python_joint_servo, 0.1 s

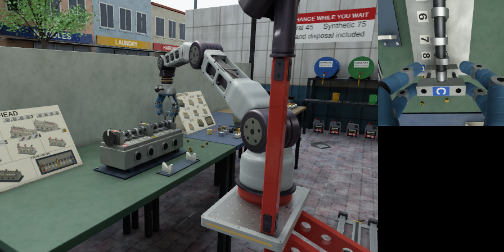R joints 30 54 46 0 81 -30, 930 -369 215, -1 0 -100, 100 0 -1, 55, tips 18 -36 147, 18 36 147, -18 42 147, -18 -43 147. Torso joints 391. Base. Camera 63 796 441, 52 -83 -20, -85 -53 2
arm.servo_j([0.522, 0.935, 0.808, -0.002, 1.408, -0.521])
arm.gripper.move(0.055)
arm.move_thumb(0.018, -0.036, 0.147)
arm.move_index(0.018, 0.036, 0.147)
arm.move_middle(-0.018, 0.042, 0.147)
arm.move_ring(-0.018, -0.043, 0.147)
torso.move(0.391)
base.move(0.000, 0.000, 0.000)

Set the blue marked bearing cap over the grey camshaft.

arm.servo_j([0.522, 0.936, 0.820, -0.002, 1.395, -0.520])
arm.move_middle(-0.018, -0.001, 0.134)
arm.move_ring(-0.018, 0.001, 0.134)
